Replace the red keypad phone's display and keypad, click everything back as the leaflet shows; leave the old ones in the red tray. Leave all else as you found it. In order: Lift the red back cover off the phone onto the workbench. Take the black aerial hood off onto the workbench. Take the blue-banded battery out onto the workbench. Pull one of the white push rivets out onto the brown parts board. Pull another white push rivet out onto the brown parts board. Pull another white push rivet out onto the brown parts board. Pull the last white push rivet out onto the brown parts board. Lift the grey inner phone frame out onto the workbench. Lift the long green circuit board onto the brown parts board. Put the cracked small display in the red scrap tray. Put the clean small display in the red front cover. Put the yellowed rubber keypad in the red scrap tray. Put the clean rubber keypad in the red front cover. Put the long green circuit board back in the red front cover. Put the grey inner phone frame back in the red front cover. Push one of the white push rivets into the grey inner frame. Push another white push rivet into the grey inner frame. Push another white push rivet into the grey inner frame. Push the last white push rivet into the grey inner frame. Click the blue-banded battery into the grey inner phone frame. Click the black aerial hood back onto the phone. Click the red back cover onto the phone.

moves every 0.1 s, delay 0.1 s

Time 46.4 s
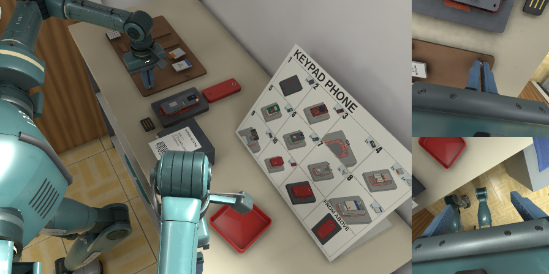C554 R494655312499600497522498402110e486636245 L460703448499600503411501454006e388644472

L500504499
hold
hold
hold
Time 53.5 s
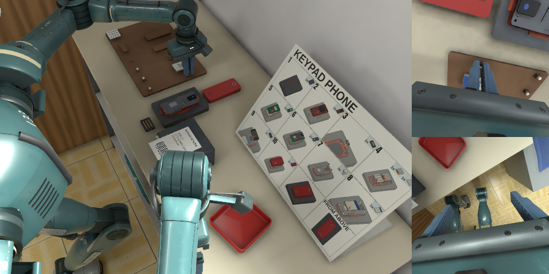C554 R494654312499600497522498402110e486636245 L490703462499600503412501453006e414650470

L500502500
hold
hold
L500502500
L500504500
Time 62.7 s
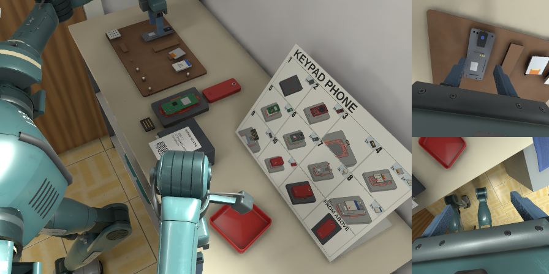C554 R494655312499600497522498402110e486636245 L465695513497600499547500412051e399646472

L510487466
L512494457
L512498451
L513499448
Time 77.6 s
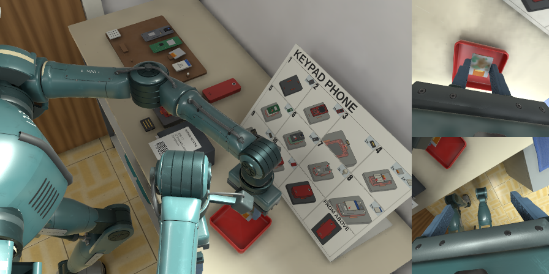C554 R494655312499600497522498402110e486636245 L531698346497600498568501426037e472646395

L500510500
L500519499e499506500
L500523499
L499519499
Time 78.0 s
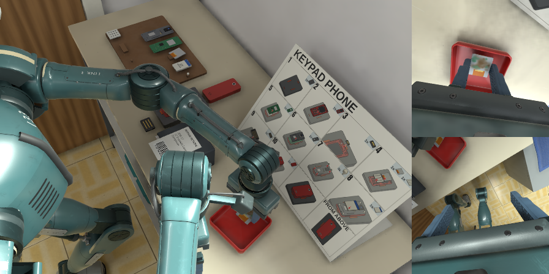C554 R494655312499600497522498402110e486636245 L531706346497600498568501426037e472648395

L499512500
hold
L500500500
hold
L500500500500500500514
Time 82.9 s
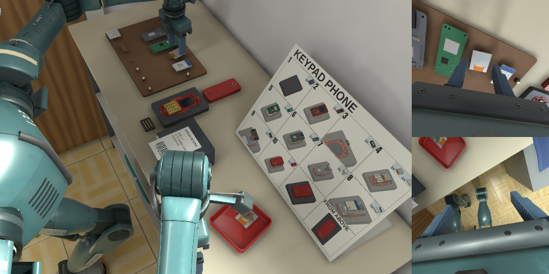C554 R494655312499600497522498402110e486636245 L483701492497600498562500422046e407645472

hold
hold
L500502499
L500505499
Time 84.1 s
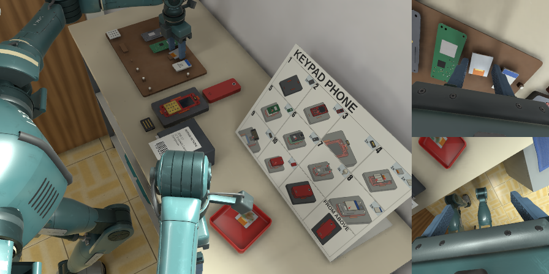C554 R494655312499600497522498402110e486636245 L483704492497600499562501422039e407646472

hold
hold
hold
L500497500
L500495499
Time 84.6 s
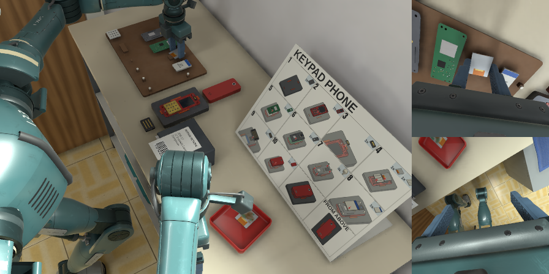C554 R494655312499600497522498402110e486636245 L483704492497600499562501422037e407646472

L500492499
L500490500
L500491501
L500493500
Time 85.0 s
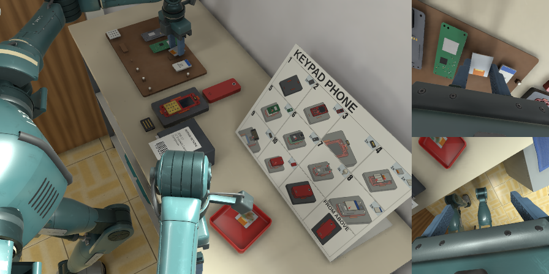C554 R494655312499600497522498402110e486636245 L483700492497600499562501422037e406645472

hold
L500499500
hold
hold
L501492497
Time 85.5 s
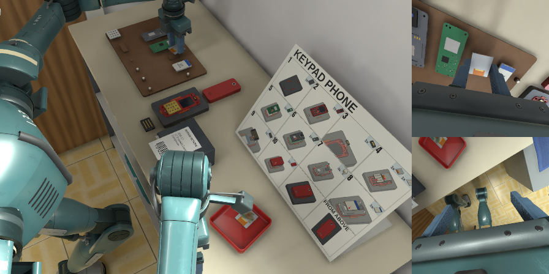C554 R494655312499600497522498402110e486636245 L483700492497600499562501422037e406645472

L502485491500501500500
L503485477500503500500
L504491464500504500500
L507496454499504501500e503497500
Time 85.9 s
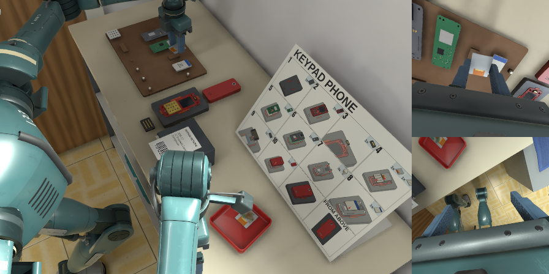C554 R494655312499600497522498402110e486636245 L484694480497600499559501419037e406644472

L510499448499505501500e508496499
L512500445500506500500e512498498
L511500444499506500500e517502496
L510499446499505500500e518502496
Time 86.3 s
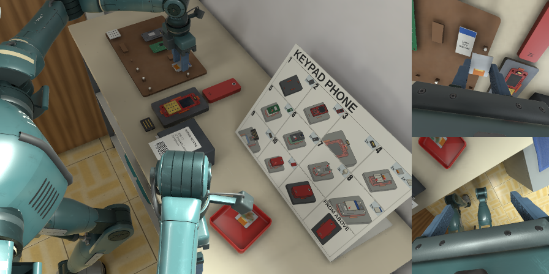C554 R494654312499600497522498402110e486636245 L489694459497600499553501415037e411644471

L509500447499505500500
L508506453500505500500
L506512463500504500500
L503517478
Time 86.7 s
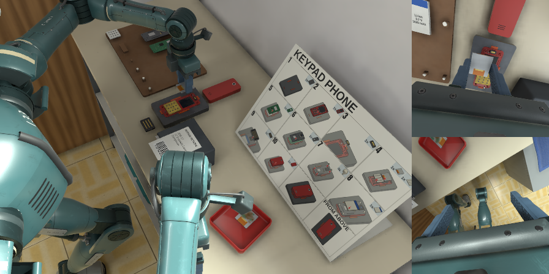C554 R494655312499600497522498402110e486636245 L492697438497600499547501412037e420645468

L501517490
L501511498
hold
hold
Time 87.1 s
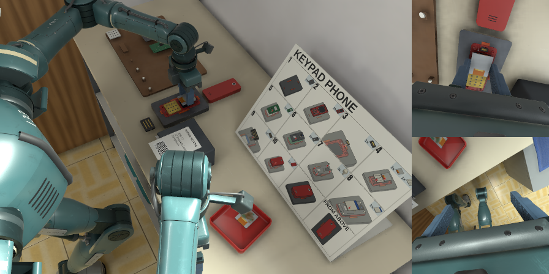C554 R494655312499600497522498402110e486636245 L492701437497600499547501412037e421647468

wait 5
L499502500
L499505500
L499506500
L500506500
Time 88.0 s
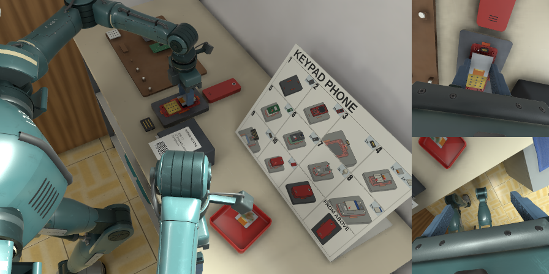C554 R494655312499600497522498402110e486636245 L492703437497600499547501412037e420647468

L500505499
L500504499
hold
hold
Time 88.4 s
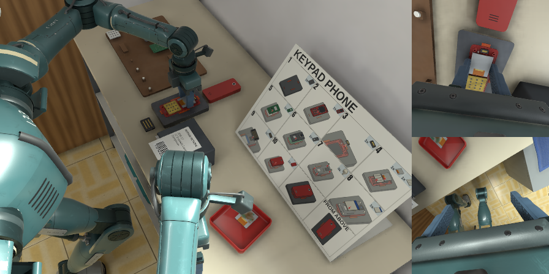C554 R494655312499600497522498402110e486636245 L492704436497600499547501412037e420648468

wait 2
L500501500499500500514
L500501500499500500509
L500500501500500500500
hold
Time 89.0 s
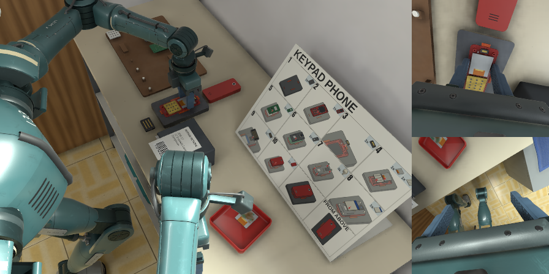C554 R494655312499600497522498402110e486636245 L492704436497600498547500412046e420648468

hold
hold
L499491499
L498482498500500500503
L492479495
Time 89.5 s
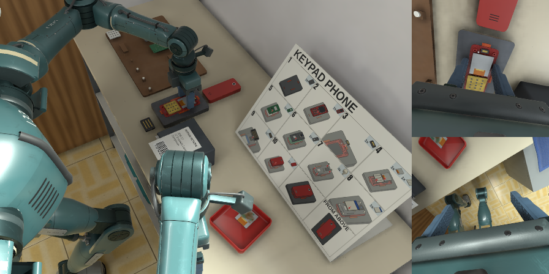C554 R494655312499600497522498402110e486636245 L492700436497600499547500412046e420647468

L485482492
L479492490
L477503489
L483512493
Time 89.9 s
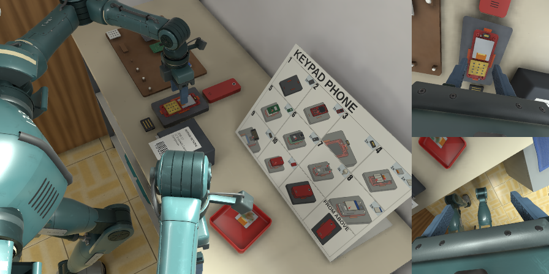C554 R494655312499600497522498402110e486636245 L485696433497600499547500412049e415646470

L492514497
L498509499
hold
hold
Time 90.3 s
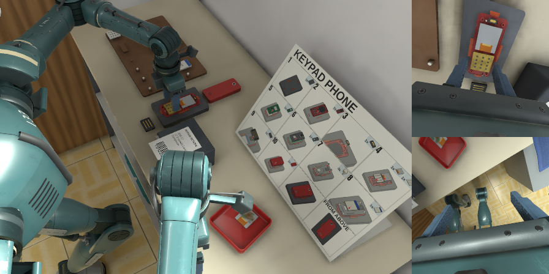C554 R494655312499600497522498402110e486636245 L482700431497600499547500412049e414647470

L501503499500499500500
L501507498
L501508498e503499499
L501507498
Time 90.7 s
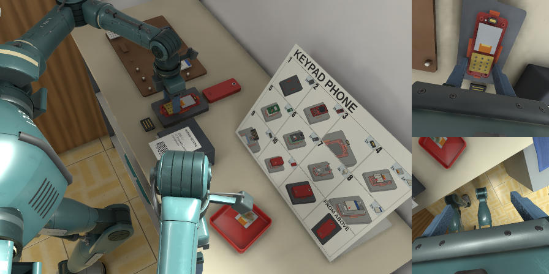C554 R494654312499600497522498402110e486636245 L482703431497600499547500412049e414647470

L501505499
L500505500
hold
hold
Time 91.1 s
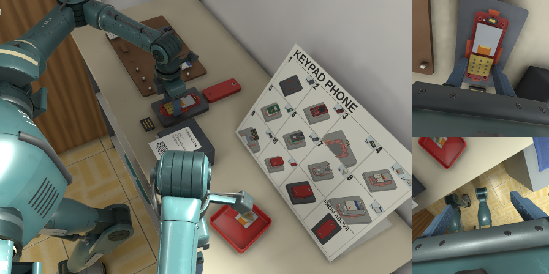C554 R494655312499600497522498402110e486636245 L482704431497600499547500412049e415647470

L500500500500500500479
hold
hold
hold
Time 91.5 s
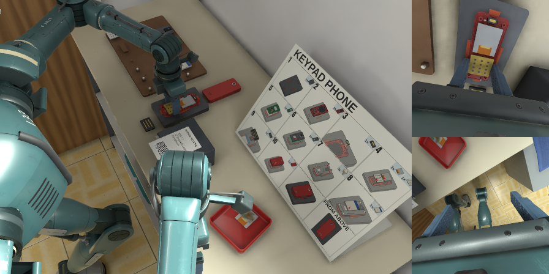C554 R494655312499600497522498402110e486636245 L482704431497600499547501412041e415647470

hold
L500499499
L500497499
L500494499
L500491500
L500491501
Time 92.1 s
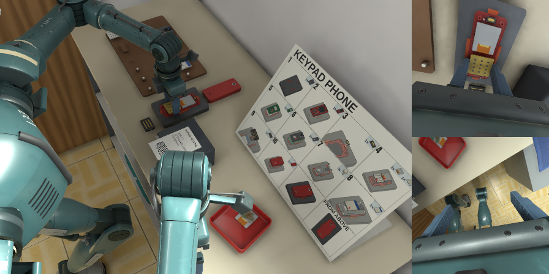C554 R494655312499600497522498402110e486636245 L482702430497600499547500412041e415647470

L500492500
L501495500
hold
L500500500
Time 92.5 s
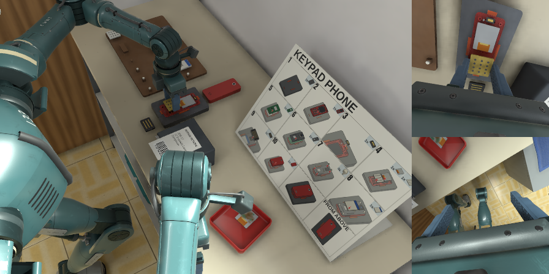C554 R494655312499600497522498402110e486636245 L482700430497600499547500412041e415646470

hold
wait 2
L500490500
L500480499
L502472495
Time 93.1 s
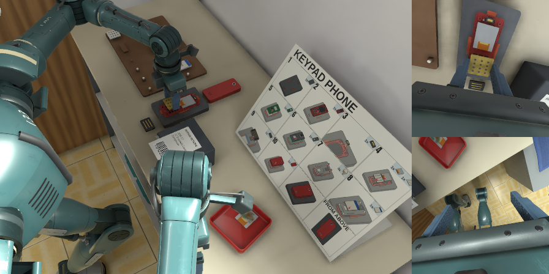C554 R494655312499600497522498402110e486636245 L482696430497600499547500412041e415645470

L504468491500499500500
L506468487
L507472482500498501500
L510476477500497501500e525489490
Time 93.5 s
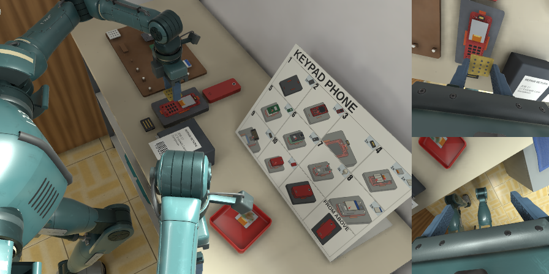C554 R494655312499600497522498402110e486636245 L485683425497600499549500413041e421642468

L512478472500497500500e527487488
L515481467500498500500
L516485464500498500500
L518488460500497500500
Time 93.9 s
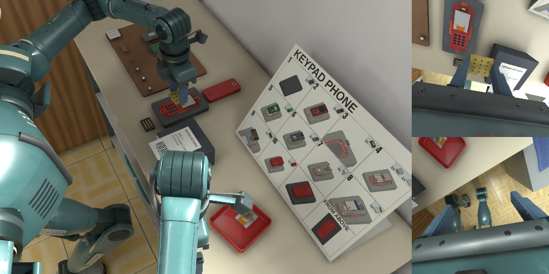C554 R494654312499600497522497402110e486636245 L492674409496600499553501415041e434637461

L519492457500497499500
L520495453499497499500
L521497450499496500500
L520499449500496500500
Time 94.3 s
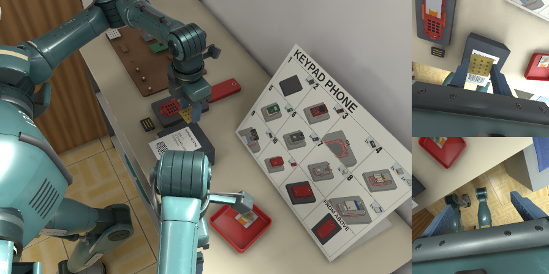C554 R494654312499600497522497402110e486636245 L499672392496600498557501418041e450635448

L519501449500497499500e530493462
L520503449500497499500
L522504450499496500500
L522506452499497500500
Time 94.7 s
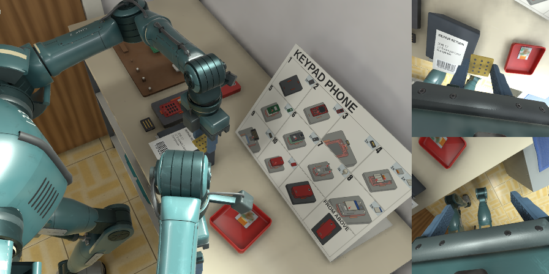C554 R494655312499600497522497402110e486636245 L508673370496600498561501421041e463633430

L521508454500497499500
L518511458500497499500
L517515462500497499500
L515518468499497499500
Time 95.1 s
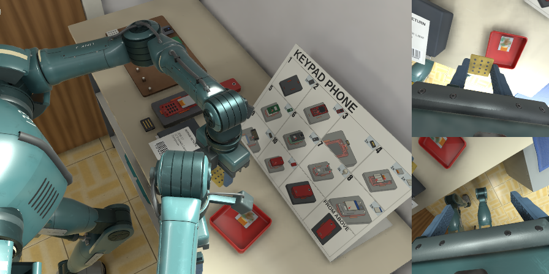C554 R494655312499600497522497402110e486636245 L516677352497600499565501424041e470634411

L513520472e506505470
L511523477500498500500
L510525480500498500500
L507528485
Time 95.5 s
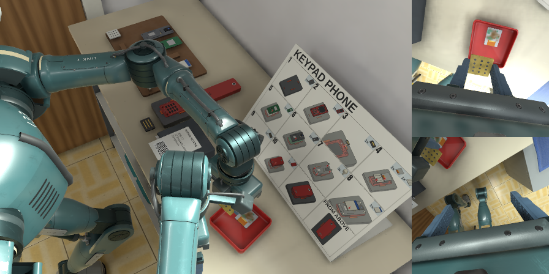C554 R494655312499600497522498402110e486636245 L521687341496600498567501426041e472638399

L504531490500499499500
L502535494
L501536496
L500531499
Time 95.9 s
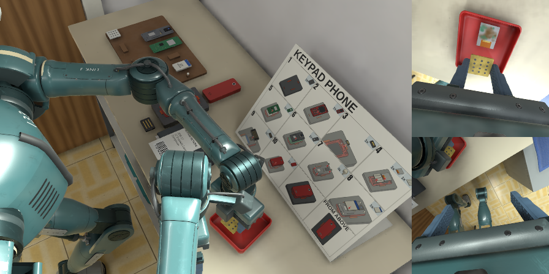C554 R494655312499600497522498402110e486636245 L522703338497600498568501426041e472646396

L500521500
L500511500
hold
hold
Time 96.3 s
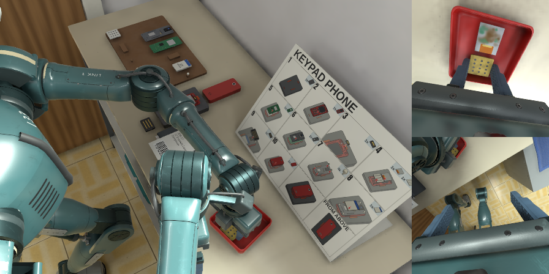C554 R494655312499600497522498402110e486636245 L522707338497600498568500426041e472649396

hold
L500500501500499500514
L500500501500499500508
L500500500
hold
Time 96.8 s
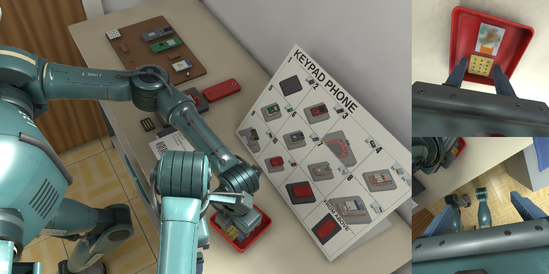C554 R494655312499600497522498402110e486636245 L522707338497600498568500427049e472649396

L500494499
L500485499e501489499
L500475501e501483502
L499468504
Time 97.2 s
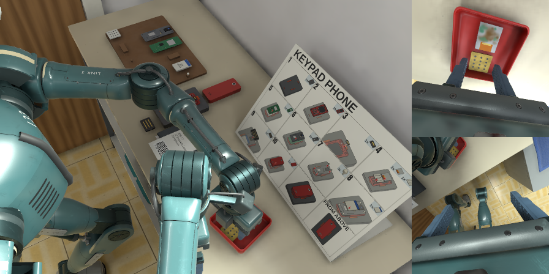C554 R494655312499600497522498402110e486636245 L522700338498600498568500427049e472645396

L497466508
L495468511500501500500
L493473515
L490476520
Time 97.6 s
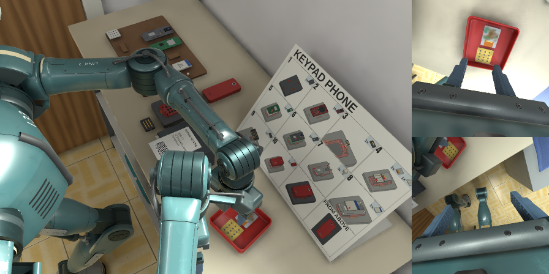C554 R494655312499600497522498402110e486636245 L519687344498600498568500426049e472639402

L487480525500501501500
L484483530
L481486535500502501500e490493540
L479488539e487492542
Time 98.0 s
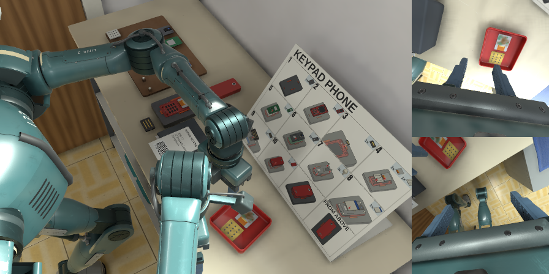C554 R494654312499600497522498402110e486636245 L513680355497600498566500425049e469636416

L477491543500502500500
L475496546500502500500
L474498548500502501500
L474501548500502501500
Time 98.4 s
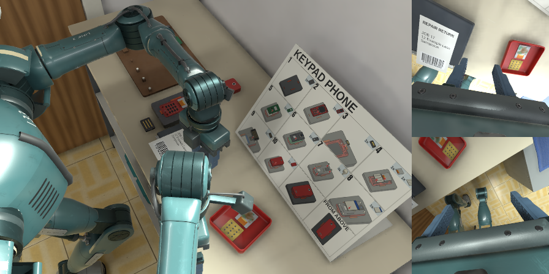C554 R494655312499600497522498402110e486636245 L503677374498600498564500423049e460635436

L475501548500502501500
L475501549501502501500
L474502549501502501500e461500538
L473502547500502501500e458502536
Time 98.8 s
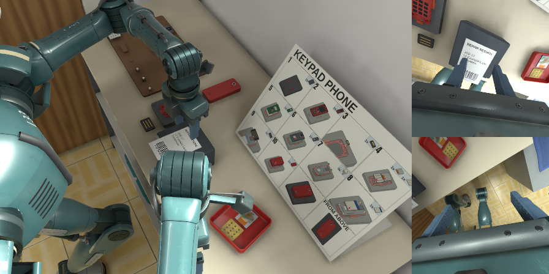C554 R494655312499600497522498402110e486636245 L490678397498600498562500421049e445637454

L473501546500502500500e456504532
L474500546500502500500e453503529
L475500547500502501500
L476499548501502501500
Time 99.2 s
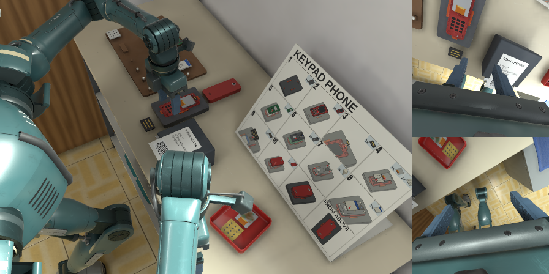C554 R494655312499600497522498402110e486636245 L479678417497600498559500419049e425639466

L476500549501502501500
L477500548500502500500
L476500547500502500500
L474501547501502501500
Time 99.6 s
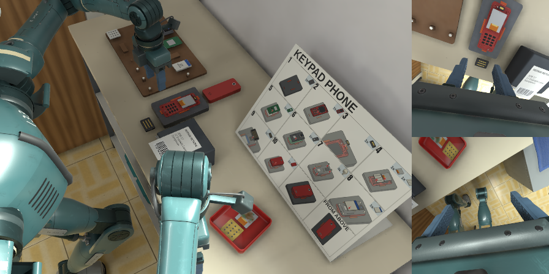C554 R494654312499600497522498402110e486636245 L469678438497600498557500418049e403640472

L474500547501502501500
L474499547500502500500
L474500546500502500500
L475501547500502500500
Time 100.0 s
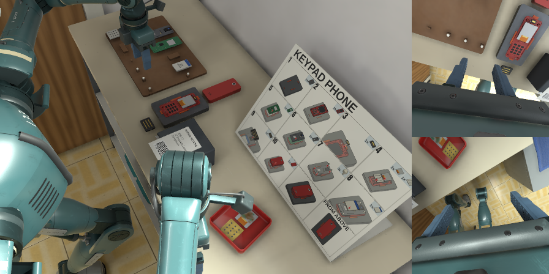C554 R494655312499600497522498402110e486636245 L457678458497600498554500416049e384641472

L476501547501502500500
L475501548501502500500
L474500548e476502494
L473500548500502500500e480503495
